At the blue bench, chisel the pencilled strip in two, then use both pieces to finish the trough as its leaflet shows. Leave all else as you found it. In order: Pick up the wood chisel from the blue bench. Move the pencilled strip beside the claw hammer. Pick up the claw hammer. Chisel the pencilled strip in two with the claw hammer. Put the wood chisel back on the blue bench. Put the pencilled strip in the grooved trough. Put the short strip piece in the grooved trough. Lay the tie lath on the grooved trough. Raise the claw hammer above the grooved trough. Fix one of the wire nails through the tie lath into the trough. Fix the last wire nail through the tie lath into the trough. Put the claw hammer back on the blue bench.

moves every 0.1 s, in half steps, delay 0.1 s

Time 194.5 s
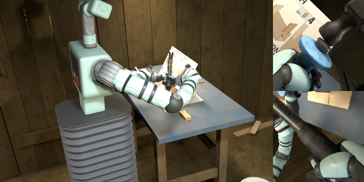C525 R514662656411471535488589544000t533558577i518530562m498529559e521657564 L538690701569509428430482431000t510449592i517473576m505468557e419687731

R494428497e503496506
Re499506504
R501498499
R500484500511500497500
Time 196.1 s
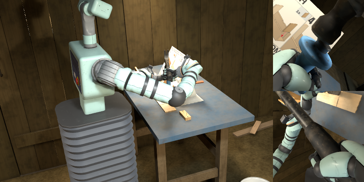C525 R514649657406476525491587549000t534558577i519531563m498528560e525650567 L538690701569509428430482431000t510449592i517473576m505468557e419687731

R496308499572498497500e509484541
R499398499542498501500e505494528
R501578499482502504500e492522483
R500744497421502504500e481538454
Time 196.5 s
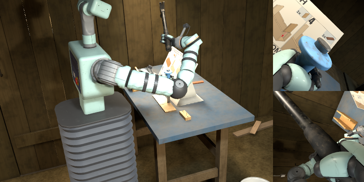C525 R513608657405472511494555583000t533559576i518531563m498529559e528645573 L537690701569508428430482431000t510449592i517473576m505468557e419687731

R499818493391502505500e483536477
R497782491402500503500e493526513
R496548496485500496500e501502501
R496314504564500491500e507480487
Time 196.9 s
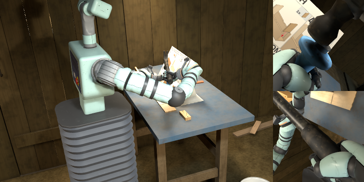C525 R514667657407479529489594531000t532558577i518529563m498530559e524652569 L538690701569509428430482431000t510449592i517473576m505468557e419687731

R496228504589500491500t498507494i500499491e513468507
R497238500593500493500e514472531
R494308497575498497500e511484540
R497398497542500501500e505494528
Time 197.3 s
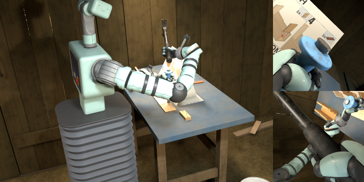C525 R513620657405473517494567574000t533559576i518530563m498529559e527646570 L538690701569508428430482431000t510449592i517473576m505468557e419687731

R501576499479502504500t497506496e492520483
R501744499421502504500e481538457
R502820493392502504500e483538477
R497780491404500501500e494524514
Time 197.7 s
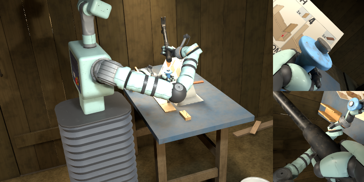C525 R513634658406473521493576564000t533559576i518530563m498528559e526649568 L537690701569508428430482431000t510449592i517473576m505468557e419687731

R494548497485500496500e501502504
R494314503562500492500e507480487
R494228503591498493500e514468506
R497240500593500493500e515472533
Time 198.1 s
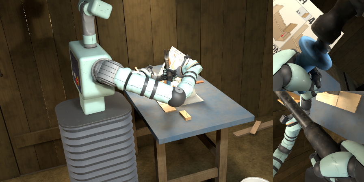C525 R514649657406476526491587548000t534559576i519530563m498528560e525650567 L538690701569509428430482431000t510449592i517473576m505468557e419687731

R496306499575500497500e509484541
R499396499542500501500e504494530
R501578499480502503500e492520483
R500746497421502504500e482538456
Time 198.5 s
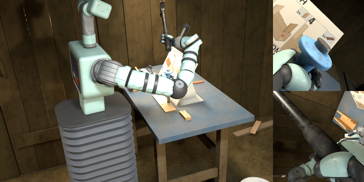C525 R513608657405471512494555584000t533559576i518530563m498528559e528645573 L537690701569508428430482431000t510449592i517473576m505468557e419687731

R502818493392500504500e485538479
R499780490404500501500e494524514
R494548497485500496500e500502503
R494314503562500492500e506480489
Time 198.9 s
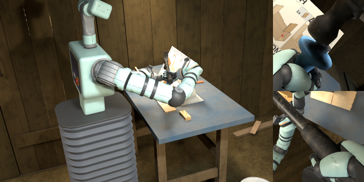C525 R514667657407480529489594531000t532558577i518529562m498530559e525652569 L538690701569509428430482431000t510449592i517473576m505468557e419687731

R496228504591500493500e514470506
R496238501593500493500e515472533
R494308497574498495500e509484541
R499398499542500501500e505494528
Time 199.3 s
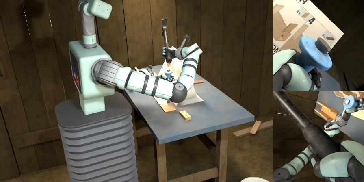C525 R513620657405473517494567574000t533559576i518530563m498528559e527647570 L537690701569509428430482431000t510449592i517473576m505468557e419687731

R501576499482502504500e492522483
R501744496421502504500e482538456
R502818493392502504500e483534477
R497782491404500501500e493524515
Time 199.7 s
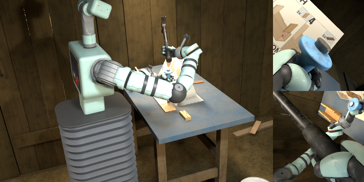C525 R513634657406473521492576564000t533559576i518530563m498528559e526649568 L537690701569508428430482431000t510449592i517473576m504468557e419687731

R494548497485498496500e501502504
R494314503562500492500e509480489
R494228503591500493500e513470504
R497240500593500493500t496506496e514472531
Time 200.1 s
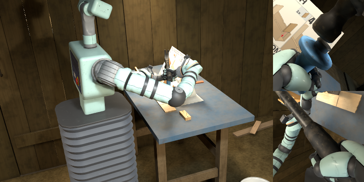C525 R514649657406476525491587549000t534559576i519530563m498528560e525651567 L538690701569509428430482431000t510449592i517473576m504468557e419687731

R496308499574500495500e509484541
R499398499542500501500t497505496e505494528
R501578499479500504500e492520483
R500744497421502504500e482538459
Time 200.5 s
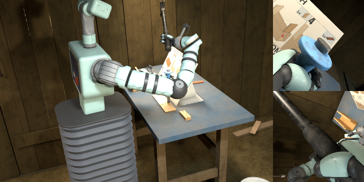C525 R513608657405471512494554584000t533559576i518530562m498529559e528645573 L537690701569508428430482431000t510449592i517473576m504468557e419687731

R500816494394502505500e483536477
R497782491404500501500e494524514
R496552496483500494500e501502504
R496332501557500492500e506482489
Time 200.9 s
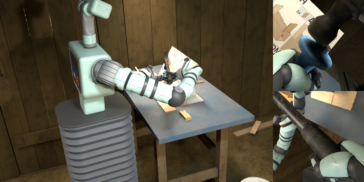C525 R514667657407479529489594531000t532558577i518529562m498530559e524652569 L538690701569509428430482431000t510449592i517473576m504468557e419687731

R494334500552498494500t498507495i500499491e509480494
R496428496527500496500t496506496e503494500
Re499506501
hold
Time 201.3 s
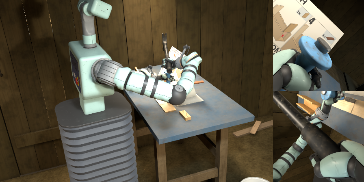C525 R513642657406476523493583556000t532559576i518530562m498529559e525650567 L537690701569509428430482431000t510449592i517473576m504468557e419687731

L499500499
L497492500
L494486500
L489484497497502497500
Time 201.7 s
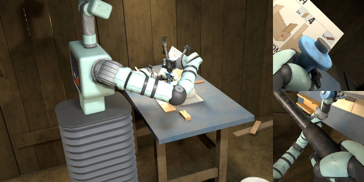C525 R514643657406475524492583555000t533559576i518530563m498528559e525649567 L538690701569509428430482431000t510449592i517473576m504468557e419687731

R496494499 L482488493497502497500
L479496493
L480500494499502499500
hold
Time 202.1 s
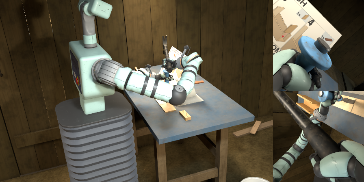C525 R514642657406475524492583555000t533559576i518530563m498528559e525649567 L535688701569506428430481432000t510449592i517473576m504468557e416687731

hold
hold
R483494494511506497500 L496500499501500499500
R470492492517512497500 L494504497504500499500
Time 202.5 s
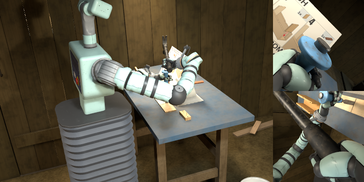C525 R514643657406475524492583555000t533559576i518530563m498528559e525649567 L534689701568506427429481432000t510449592i517473576m504468557e415687731

R476490493 L496506496
L497504497
L499504499
hold
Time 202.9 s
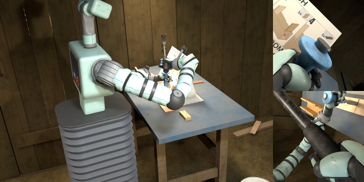C525 R510642656407474527495581559000t533559576i518530563m498528559e523653563 L533690700568507427429483432000t510449592i517473576m504468557e415688731

hold
hold
R497420500535500499500
R497346500565498501500
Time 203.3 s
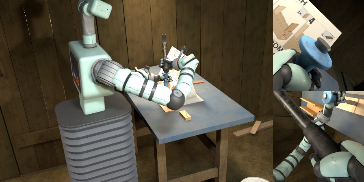C525 R510642656407474527495581558000t533559576i518530563m498528559e523653563 L533690700568507427429483432000t510449592i517473576m504468557e415688731

R497320497576496501500
R496358496562496504500
R497536497497500506500
R500730497429502505500
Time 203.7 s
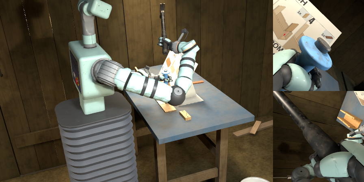C525 R510609655407464512492549587000t532559576i518530563m498528559e525652571 L533690700568507427429483432000t510449592i517473576m504468557e415688731

R502818493394500505500
R502782490401500501500
R496550496483500494500
R493316504564500491500 L496502501
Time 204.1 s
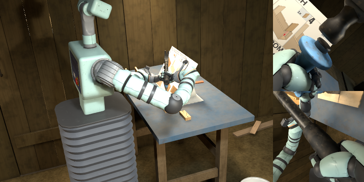C525 R511666655410473533487591540000t532559577i518529562m498529559e521658563 L533690700568508427429483432000t510449592i517473576m504468557e415688731

R494228506592498491500
R494240503595498492500
R494308500575500497500
R499400499542500501500
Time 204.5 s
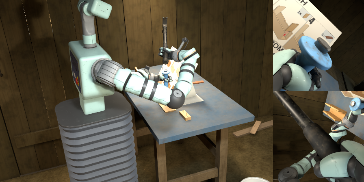C525 R510619656408465516491559580000t532559576i518530562m498528559e524653568 L533690700568507427429483432000t510449592i517473576m504468557e415688731

R503580497479502504500
R503744497421502504500
R500816492392500504500
R497782491402500500500
